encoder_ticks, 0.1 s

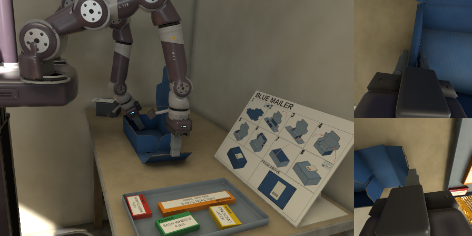R joints 14 58 -3 109 -1 16 -13, 441 -283 868, 0 0 -100, 1 -100 0, 0. L joints -23 43 44 100 38 -39 -16, 424 123 830, 51 20 -83, 1 -97 -23, 30. Torso joints 776. Base. Camera 119 -1038 1235, 37 88 -29, 93 -37 8
2202,2712,2019,3283,2036,2229,1898,0,1781,2537,2547,3185,2482,1610,1862,30,776,0,0,2048

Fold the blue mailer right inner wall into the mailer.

2157,2691,2023,3299,2052,2234,1929,0,1781,2549,2556,3173,2474,1591,1873,30,776,0,0,2048
